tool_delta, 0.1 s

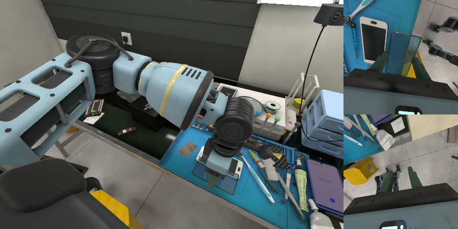R 383 313 11, -1 100 0, 83 0 -55, 38. L 125 431 237, -1 100 -1, -50 -1 -87, 66. Base. Camera 506, 0 66 75, 100 0 0

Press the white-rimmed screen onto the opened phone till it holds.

R500500500 L499486503500500500498 B500500500
